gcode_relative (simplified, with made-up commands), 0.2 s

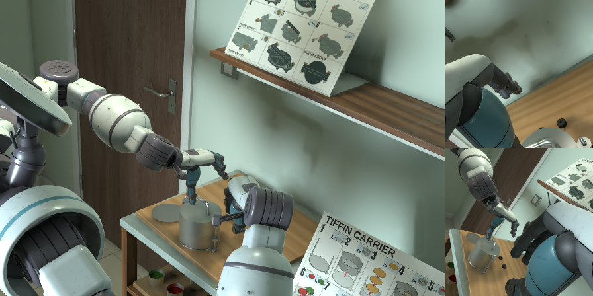R 494 -290 1224, 22 36 -91, 47 77 42, 33, tips 22 31 153, 34 84 154, 9 85 154. L 697 63 1063, 35 4 -93, -93 -8 -36, 109, tips 22 6 153, 33 -122 156, 9 -126 154. Base. Camera -379 -1217 2075, 58 66 -47, 77 -63 7

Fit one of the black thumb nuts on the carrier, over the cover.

T1 G91 G1 X0.0 Y0.0 Z0.0 A0.0 B0.0 C0.0 S33.1
T2 G91 G1 X35.3 Y-8.4 Z13.4 A-0.9 B4.0 C5.1 S93.3
T2 M100 (thumb) 0.1 -6.9 0.0
T2 M100 (index) -0.3 5.6 0.0
T2 M100 (middle) 0.1 7.2 0.0
